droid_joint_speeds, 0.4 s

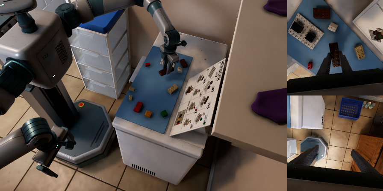R joints 131 79 -112 132 -72 98 -127, 394 -408 1083, 0 0 -100, 0 -100 0, 128. L joints 95 48 -103 97 92 -80 97, 629 315 922, 0 0 -100, 76 -65 0, 30. Torso joints 704. Base. Camera 768 -540 1927, -17 52 -84, 94 34 1

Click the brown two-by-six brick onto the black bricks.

[0.00, 0.00, 0.00, 0.00, 0.00, 0.00, 0.00, 0.00, 0.02, 0.35, -0.03, -0.13, 0.00, -0.03, 0.65, 1.00, 0.001, 0.000, 0.000, 0.000]
